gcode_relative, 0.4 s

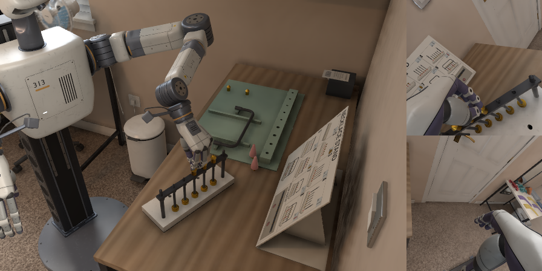R 442 -299 241, 0 0 -100, 91 -41 0, 96, tips 15 -12 123, 21 106 124, 4 106 125, -13 107 122, -28 104 102. L 577 152 161, 1 -1 -100, -100 8 -1, 0, tips 15 -43 124, 23 -50 125, 6 -51 125, -10 -40 63, -21 -39 57. Base. Camera 1135 -402 897, -54 57 -62, 73 68 -1

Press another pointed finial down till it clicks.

T2 G91 G1 X0.2 Y0.2 Z-7.4
T2 M100 (ring) 0.1 -0.9 -2.5
T2 M100 (little) -0.3 -1.4 -2.9
